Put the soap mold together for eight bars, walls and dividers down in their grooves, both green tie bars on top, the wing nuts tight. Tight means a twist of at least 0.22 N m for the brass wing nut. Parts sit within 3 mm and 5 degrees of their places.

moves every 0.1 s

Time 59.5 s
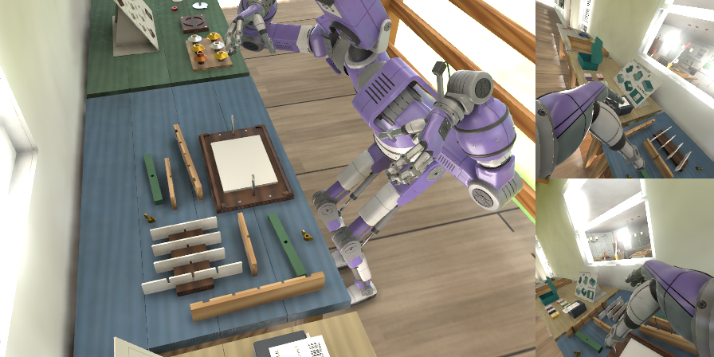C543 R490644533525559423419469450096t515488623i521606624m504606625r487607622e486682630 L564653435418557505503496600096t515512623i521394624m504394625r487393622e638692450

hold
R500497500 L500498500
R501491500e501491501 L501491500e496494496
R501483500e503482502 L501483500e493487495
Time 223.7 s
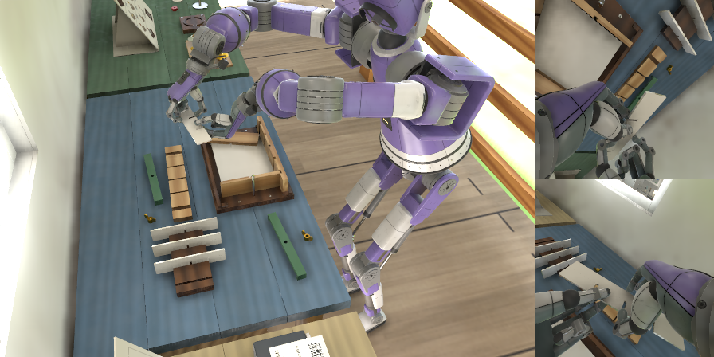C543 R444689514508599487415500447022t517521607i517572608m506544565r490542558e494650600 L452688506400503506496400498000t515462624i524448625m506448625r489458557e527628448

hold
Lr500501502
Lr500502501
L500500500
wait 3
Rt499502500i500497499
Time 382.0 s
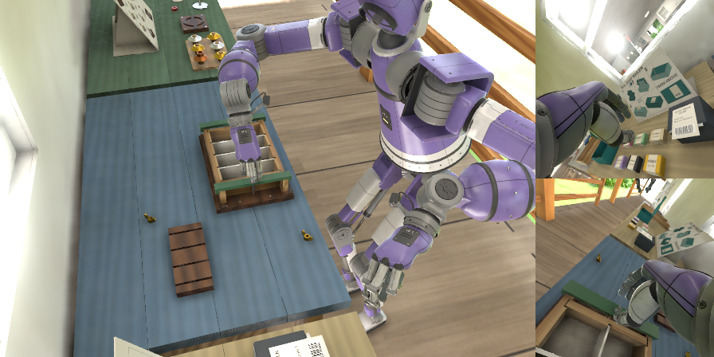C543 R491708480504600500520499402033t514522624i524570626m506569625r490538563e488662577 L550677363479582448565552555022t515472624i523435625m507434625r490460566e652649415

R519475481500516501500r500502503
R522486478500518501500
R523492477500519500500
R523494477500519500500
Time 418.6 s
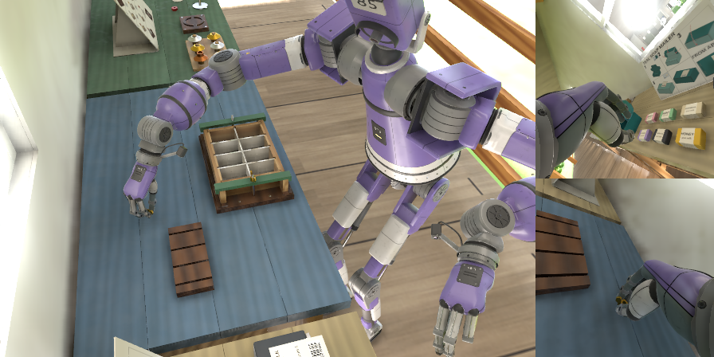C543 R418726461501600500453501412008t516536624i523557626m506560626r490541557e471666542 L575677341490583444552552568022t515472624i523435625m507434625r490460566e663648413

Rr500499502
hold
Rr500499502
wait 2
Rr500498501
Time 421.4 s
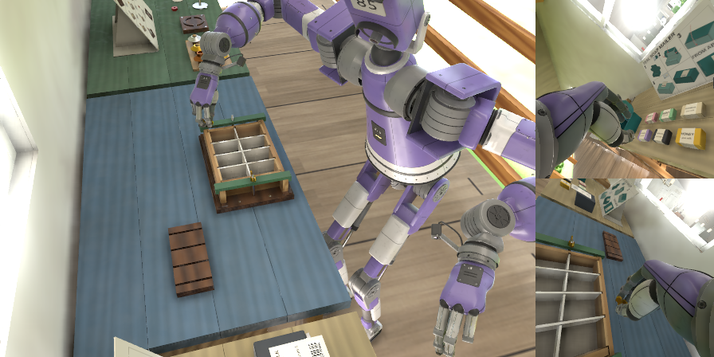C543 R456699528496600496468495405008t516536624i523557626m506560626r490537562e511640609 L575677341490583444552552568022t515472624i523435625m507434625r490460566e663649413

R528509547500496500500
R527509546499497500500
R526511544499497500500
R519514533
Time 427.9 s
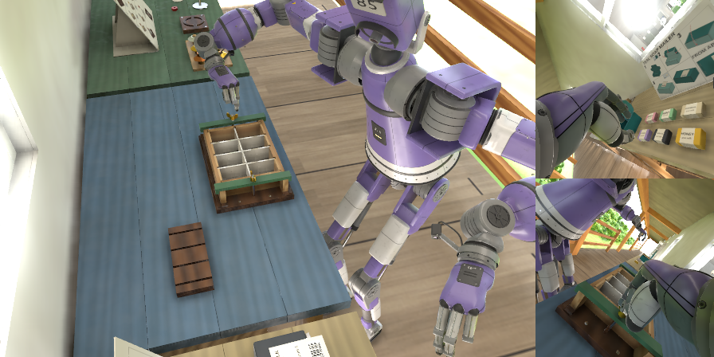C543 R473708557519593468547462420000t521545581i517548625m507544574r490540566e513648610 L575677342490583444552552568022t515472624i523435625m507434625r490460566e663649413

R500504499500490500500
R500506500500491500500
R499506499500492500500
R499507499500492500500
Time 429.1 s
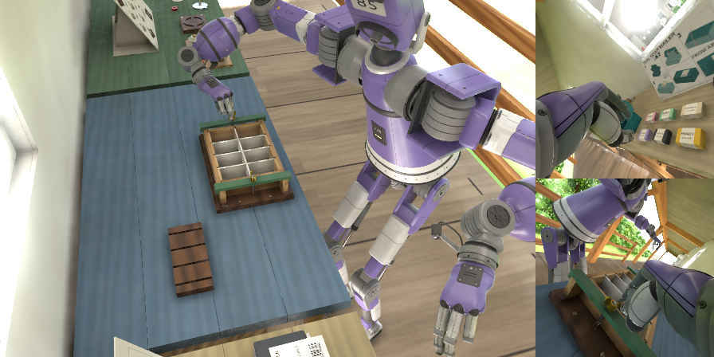C543 R468712549526593472562462431000t521545581i517550625m507544574r490540566e498648601 L576677341490583444552552568022t515472624i523435625m507434625r490460566e664649413

R491501520i500499500
R502501522
R512501519
R520501511i501495499
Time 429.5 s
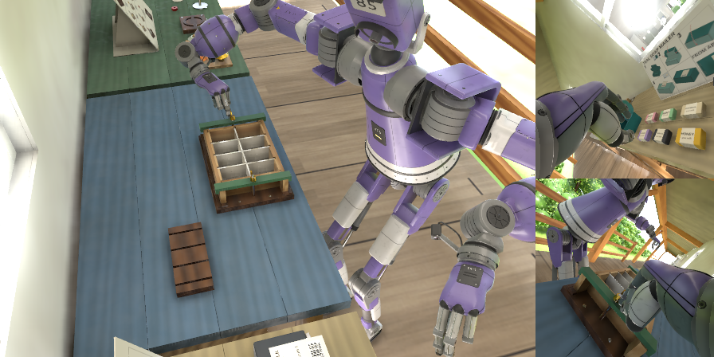C543 R467712556525593472562462431000t521545581i517549625m507544574r490540566e500648602 L575677341490583444552552568022t515472624i523435625m507434625r490460566e664649413

R523500501
R519500489
R511500481i499503501
R500500478i499505502
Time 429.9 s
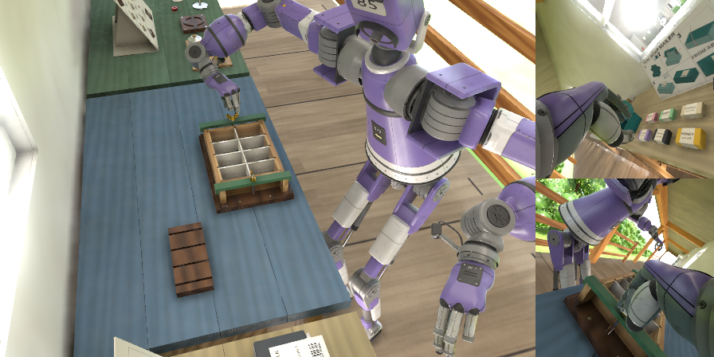C543 R474712554525593472562463431000t521544581i518543623m507544574r490540566e505647605 L576677342490582444552552568022t515472624i523435625m507434625r490460566e663649413

R490500481i499506502
R482500489
R478501499500500500500i499503501
R480501510i499504501
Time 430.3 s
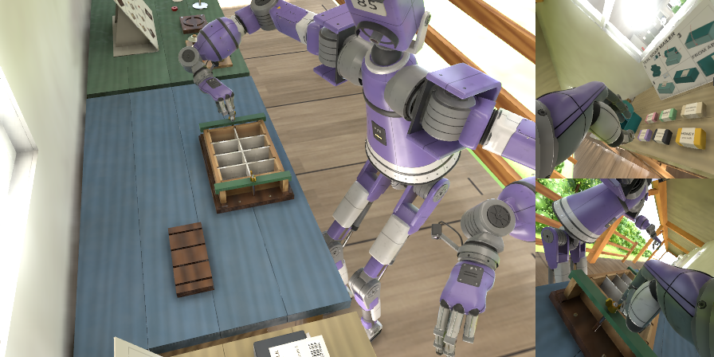C543 R468712549526593472562462431000t521544580i517548625m507544574r490540566e499648601 L576677341490583444552552568022t515472624i523435625m507434625r490460566e664649413

R487501518
R499500521i500499500
R509500520i500499500
R518500513i500498499
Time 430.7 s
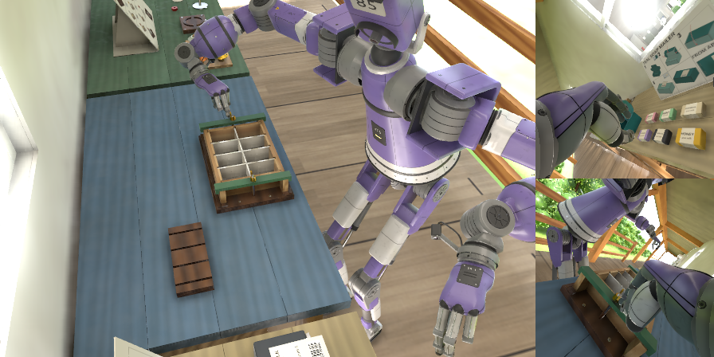C543 R466712556525593472562462431000t521544581i517550625m507544574r490540566e499648601 L575677341490583444552552568022t515472624i523435625m507434625r490460566e664649413

R524501504e520501512
R521500492i500499500e515502509
R513500483e506501503
R502500479e496500497
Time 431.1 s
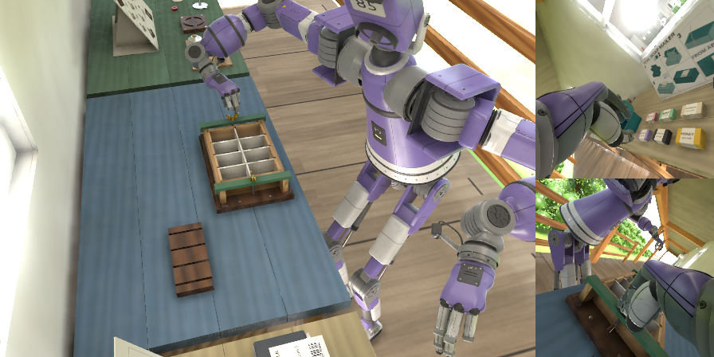C543 R474713554525593473562463431000t521544580i518543623m507544574r490540566e505648605 L576677342490582444552552567022t515472624i523435625m507434625r490460566e664649413

R492501479i499505502
R483500486i499505502
R478500496i499505502
R480500508i499503501
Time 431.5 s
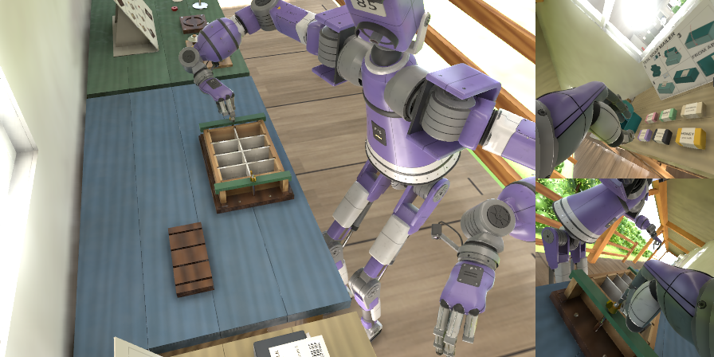C543 R469713549526593473562462431000t521544581i517550625m507544574r490540566e499648601 L576677341490583444552552568022t515472624i523435625m507434625r490460566e664649413

R485501515
R492501512i500499500
R497500505i500498499
hold
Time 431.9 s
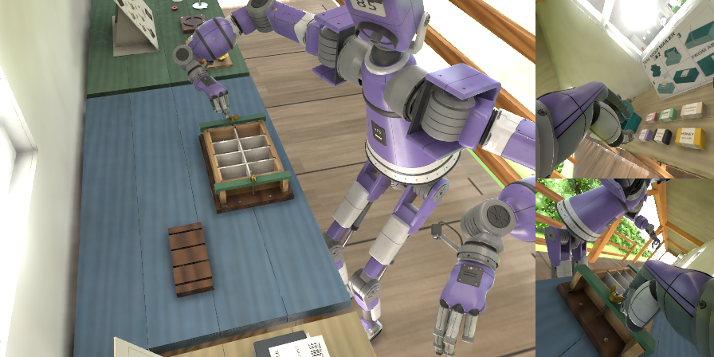C543 R465713553526593472562462431000t521544581i516553626m507544574r490540566e497648599 L575677341490583444552552568022t515472624i523435625m507434625r490460566e663649413

R500500501
R501500502i501496499
R505500509i501495499
R510500516i501494499
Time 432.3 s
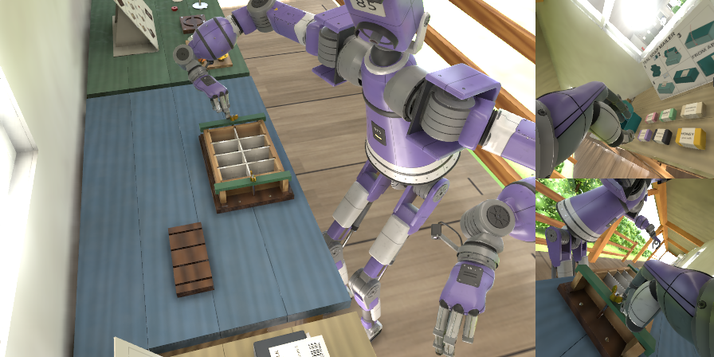C543 R465713553526593472562462431000t521544581i516553626m507544574r490540566e497648600 L575677341490583444552552568022t515472624i523435625m507434625r490460566e663649413

R517500514
R524501507i501495498
R522500494i500497499
R516500485i500498499
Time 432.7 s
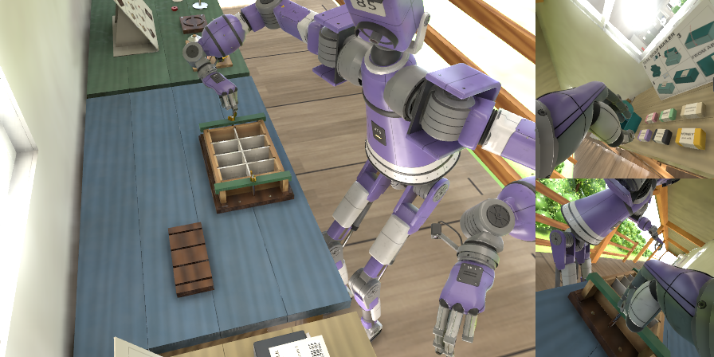C543 R473713557525593473562463431000t521544581i518543622m507544574r490540566e504648605 L575677342490582444552552567022t515472624i523435625m507434625r490460566e663649413

R504500479
R494500479i499503501
R484500484i499505502
R478501493i499505502
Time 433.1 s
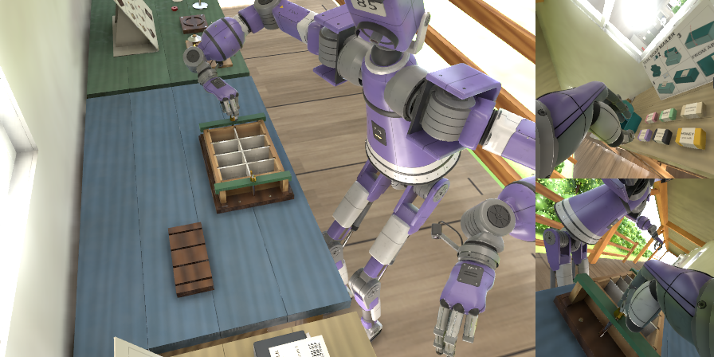C543 R472713549526593473562462431000t521544581i518544623m507544574r490540566e501648603 L576677342490582444552552568022t515472624i523435625m507434625r490460566e663649413

R477501504i499503501
R482500514i500502501
R493500521i500499500
R504500521
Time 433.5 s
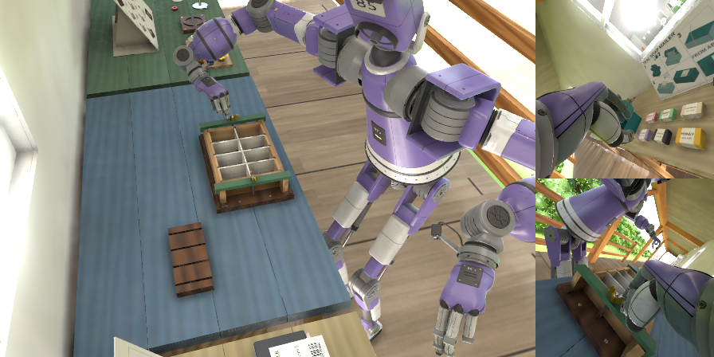C543 R465713553526593472562462431000t521544581i516554626m507544574r490540566e497648600 L575677341490583444552552568022t515472624i523435625m507434625r490460566e663649413

R515501516i501495498
R523501510
R522501498i500498499
R517500488
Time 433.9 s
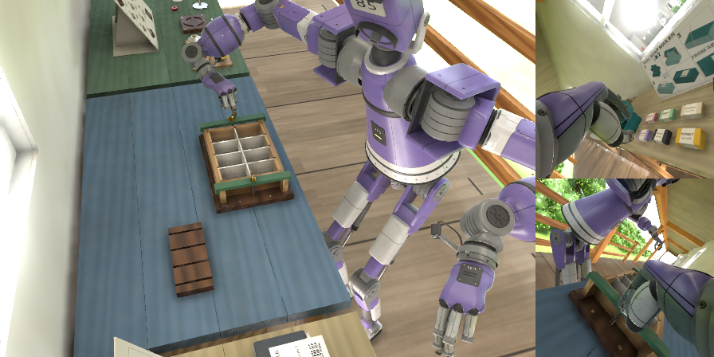C543 R472714557525593472562463431000t521544580i518545623m507544574r490540566e503648604 L575677342490582444552552567022t515472624i523435625m507434625r490460566e663649413

R508500485i500502500
R501500488i499506502
R497500490
R495500492500501500500i499507502
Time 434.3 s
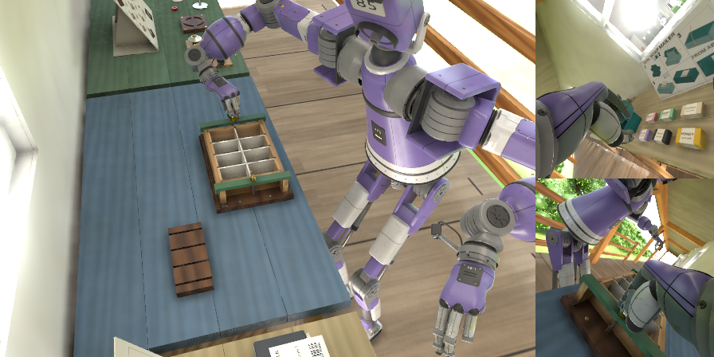C543 R474714552526593473562463431000t521544580i518544623m507544574r490540566e503648604 L575677342490582444552552568022t515472624i523435625m507434625r490460566e663649413

R495500494500507500500i499504501
R495500496499514500500e514503508 Le500500499
R495499497499519501500i499505501
R495499497500519501500
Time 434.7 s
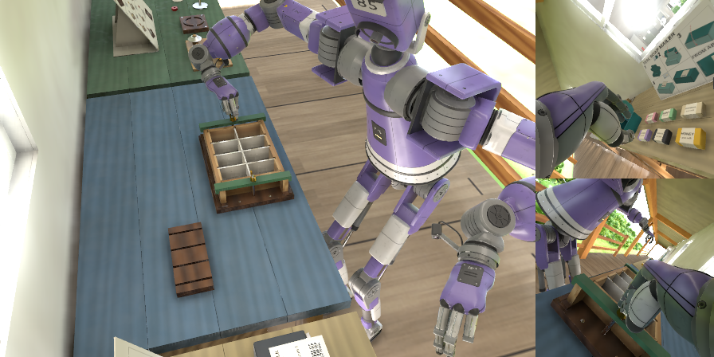C543 R473714551523593470553462424000t521544580i518545623m507544574r490540566e508648607 L576677342490582444552552568022t515472624i523435625m507434625r490460566e663649413

R494499498500519501500
R493499498499519501500i499505502
R492499498499519501500i498506502
R492499499500520501500
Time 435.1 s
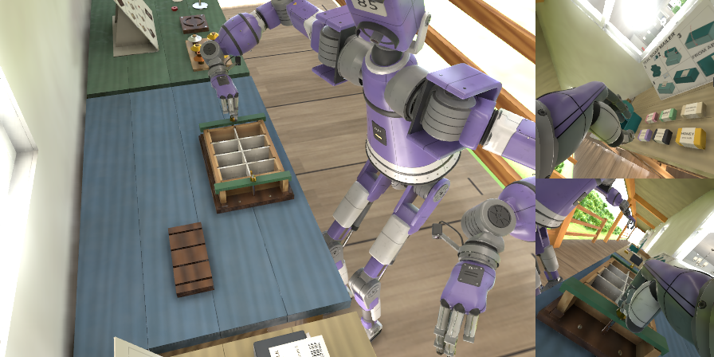C543 R472714550513593465528462412000t521544580i518546624m507544574r490540566e516648611 L576677342490582444552552567022t515472624i523435625m507434625r490460566e664649413

R491500499500520501500i498507502
R490500499500519501500i498507502
R490500500500519502500i498507502
R489500501500520502500i498508502e524502506
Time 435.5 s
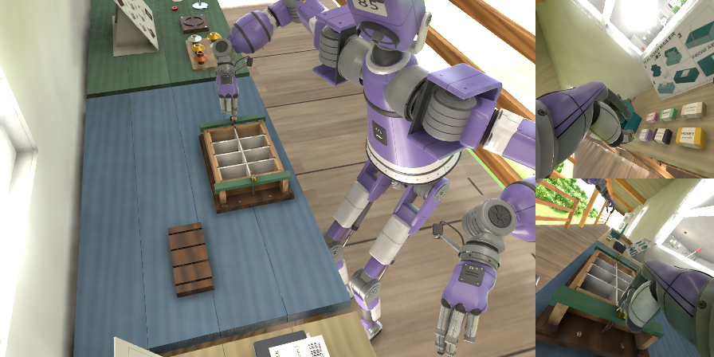C543 R472714550504593463504463407000t521544581i518546624m507544574r490540566e526647614 L576677342490582444552552568022t515472624i523435625m507434625r490460566e664649413

R488500502500520502500
R487500502500520502500
R487499503500520502500e522503503
R487499505500519502500e522507502
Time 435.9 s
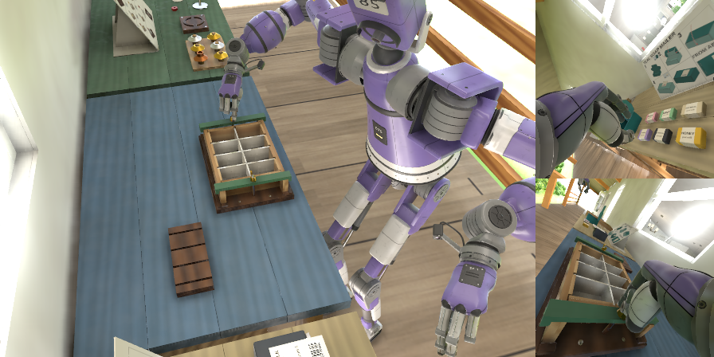C543 R471714550495593464480463409000t521544580i518545624m507544574r490540566e536648616 L576677341490583444552552568022t515472624i523435625m507434625r490460566e664648413

R486499505500513502500
Ri497509503
hold
Ri496511503
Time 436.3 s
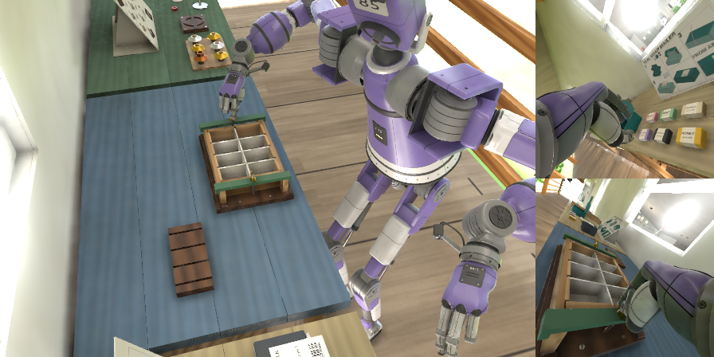C543 R471713550491593464472463412000t521544581i518545624m507544574r490540566e539649617 L576677341490583444552552568022t515472624i523435625m507434625r490460566e664649413

R488500505i496509503
R493500504
R498499502
R501491501
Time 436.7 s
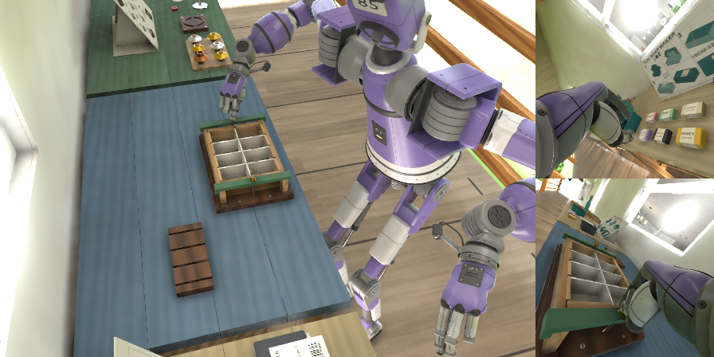C543 R471713550490593464471463412000t521544581i517547624m507544574r490540566e541649617 L576677341490582444552552568022t515472624i523435625m507434625r490460566e663649413

R502483500i497509502
R501479500500501501500i497506502
R500481500i498504501
R500488500i501493498
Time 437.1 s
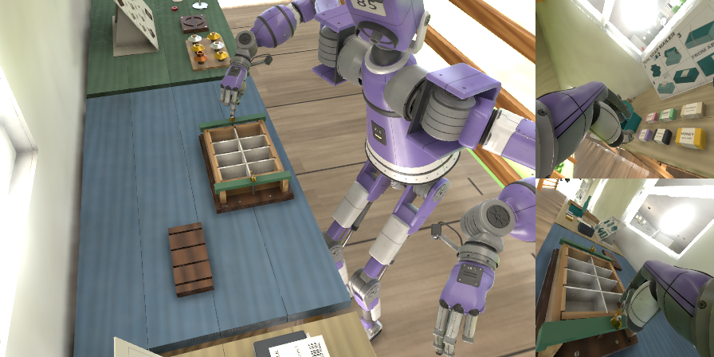C543 R472707550488593465470463412000t521544581i516556626m507544574r490540566e545646617 L575677341490583444552552568022t515472624i523435625m507434625r490460566e663649413

hold
R500500500i501495499
Ri501497499
R500498500i500498500
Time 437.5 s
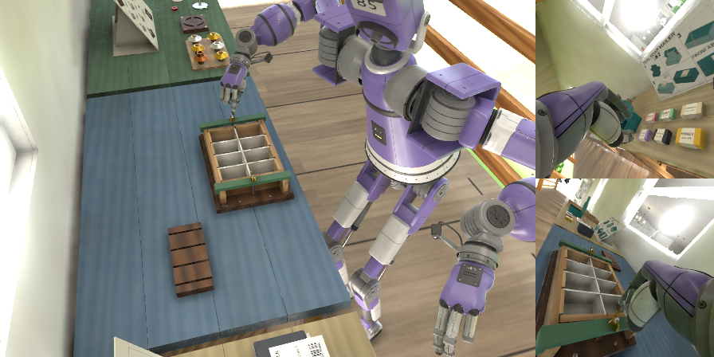C543 R472705550488593464470463412000t521544581i517549625m507544574r490540566e545645617 L575677341490583444552552568022t515472624i523435625m507434625r490460566e663649413

R500488500i500499500
R500476500
R499463500
R499454500500501500500
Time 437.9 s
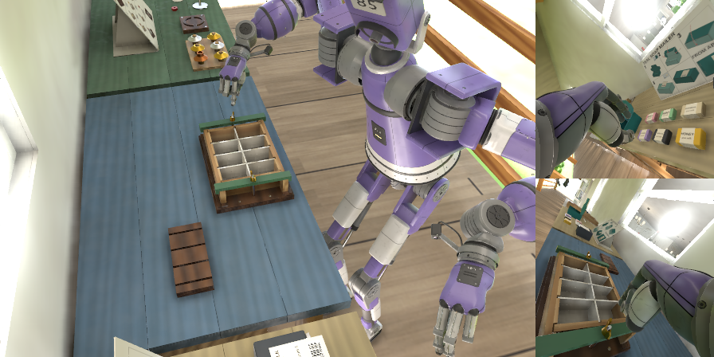C543 R472698550488593465470463412000t521544581i517548625m507544574r490540566e547642617 L575677342490582444552552568022t515472624i523435625m507434625r490460566e663649413

R497449499500502501500
R494451498500503502500
R485460495501506503500
R476470493502511506500
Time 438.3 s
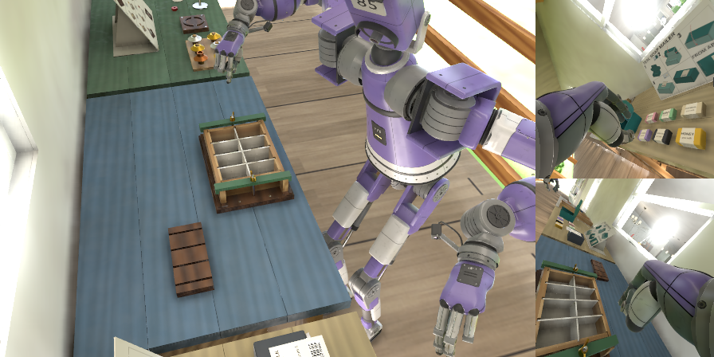C543 R470678550485593466468463413000t521544581i517548625m507544574r490540566e548636617 L576677341490582444552552568022t515472624i523435625m507434625r490460566e663649413

R470481492502514508500
R468489492503515508500e488476496
R467495491504516508500e483467493
R467497490504516509500e480459488
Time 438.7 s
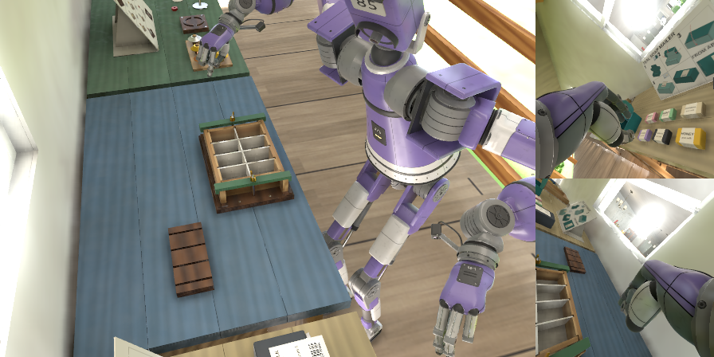C543 R457670546470592474455463419000t521544581i517548625m507544574r490540566e543626615 L575677342490582444552552568022t515472624i523435625m507434625r490460566e663649413

R471499491503514508500
R476501493503512507500
R478501494503510506500
R478502492504510506500
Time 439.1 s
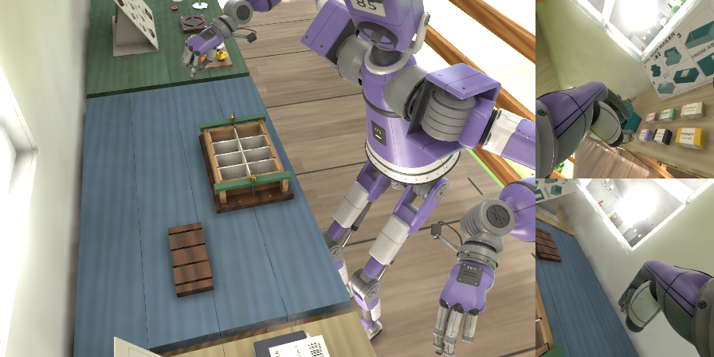C543 R444670543456589487443461428000t521544581i517548625m507544574r490540566e533605605 L575677342490582444552552568022t515472624i523435625m507434625r490460566e663649413

R476504492504511506500e462445447
R474506491505512506500e458458444
R470508492506514506500
R470512492506514506500
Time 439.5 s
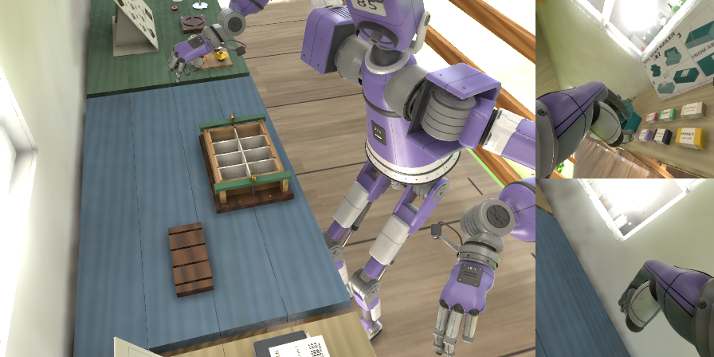C543 R433672540449586501434461436000t521544581i517548625m507544574r490540566e517586581 L575677342490582444552552568022t515472624i523435625m507434625r490460566e663649413

R476516493505511505500e461496459
R485516496503507503500e474507483
R493510500e486506495
R498503501501501501500e496502499
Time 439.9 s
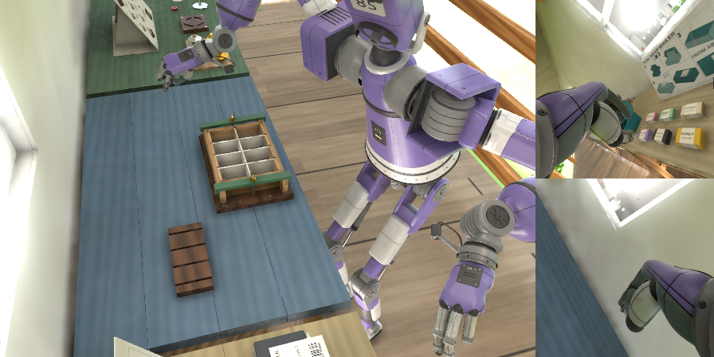C543 R425678538445583511429461442000t521544581i517548625m507544574r490540566e505586570 L575677342490583444552552568022t515472624i523435625m507434625r490460566e663649413

hold
hold
Ri500501500
Rt499500511i499512503m499500506
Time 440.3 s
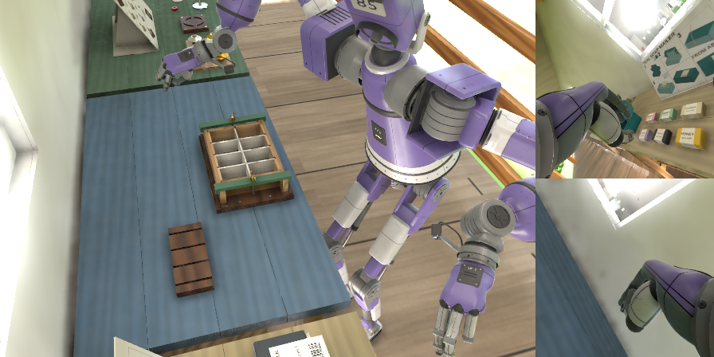C543 R425678538445583511429461441000t521544581i517548625m507544574r490540566e505586570 L575677341490583444552552568022t515472624i523435625m507434625r490460566e663649413

Rt497488533i500530504m498504525
Rt495461542i501547501m498535546
Rt496449531i505540499m501559543
Rt497456512i503530496m502555524
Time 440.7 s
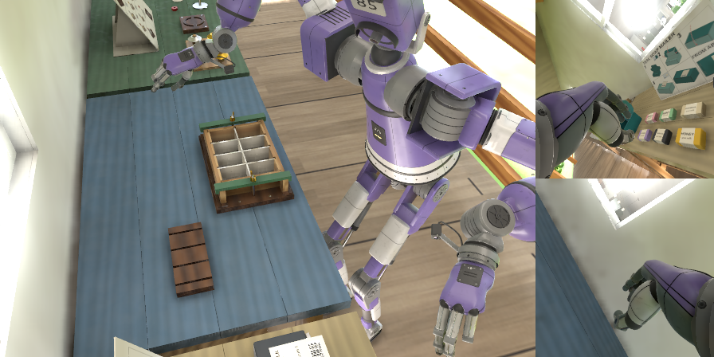C543 R425678538445583511429461441056t516512624i519593628m506573621r490540566e505586570 L575677341490583444552552568022t515472624i523435625m507434625r490460566e663649413

Rt499476499i503513497m500530504
Ri503506498m500512499
Rt500497499
Ri502501500m500503500
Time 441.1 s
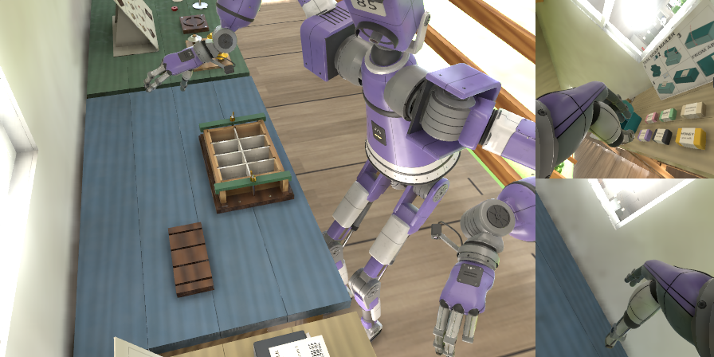C543 R425678538445583511429461441096t515489623i522605624m506605625r490540566e505586570 L575677341490583444552552568022t515472624i523435625m507434625r490460566e663649413

hold
hold
hold
hold
